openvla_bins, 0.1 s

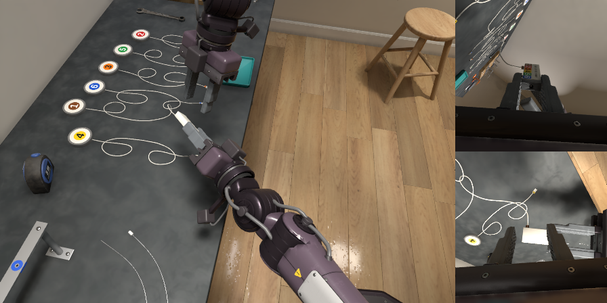R -59 -103 690, -28 73 63, 69 60 -39, 42. L -64 -37 679, -55 -64 54, -49 -28 -82, 24. Camera 649, 4 -61 -79

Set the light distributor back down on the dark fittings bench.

128 128 127 134 121 119 97 128 128 128 106 103 149 1
